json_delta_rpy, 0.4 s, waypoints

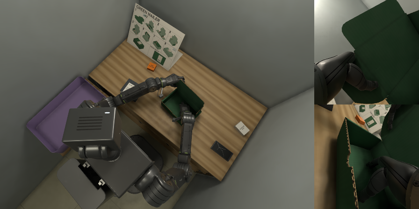R 500 -26 33, 2 1 -100, 72 69 2, 81, tips 13 -5 103, 20 88 104, 5 89 105, -8 34 56, -18 33 50. L 597 94 169, 57 -34 -75, -68 32 -66, 45, tips 17 -8 105, 20 -66 106, 5 -65 105, -8 -35 54, -18 -33 49. Base. Camera 131 -141 1223, 23 22 -95, 70 -72 1

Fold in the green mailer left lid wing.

{"right": {"position": {"x": -5.4, "y": -0.3, "z": -15.9}, "rotation": {"roll": -0.8, "pitch": 1.9, "yaw": 1.2}, "thumb": {"thumb_x": -3.1, "thumb_y": 0.8, "thumb_z": -0.4}, "index": {"index_x": -0.1, "index_y": 0.1, "index_z": 0.5}, "middle": {"middle_x": 0.2, "middle_y": -0.6, "middle_z": 0.3}, "ring": {"ring_x": 0.0, "ring_y": 0.0, "ring_z": 0.1}, "little": {"little_x": -0.2, "little_y": -0.1, "little_z": -0.5}}, "left": {"position": {"x": 7.7, "y": 50.1, "z": 1.0}, "rotation": {"roll": 0.3, "pitch": -0.3, "yaw": 0.0}, "grip": 0.57, "thumb": {"thumb_x": -5.2, "thumb_y": -0.4, "thumb_z": 0.0}, "index": {"index_x": 0.0, "index_y": -3.8, "index_z": 0.0}, "middle": {"middle_x": 0.0, "middle_y": -5.0, "middle_z": 0.0}, "ring": {"ring_x": 0.0, "ring_y": 1.0, "ring_z": 1.3}, "little": {"little_x": 0.0, "little_y": 0.0, "little_z": 1.0}}, "base": {"forward": 0.0, "left": -0.1, "turn_left": 0.0}}
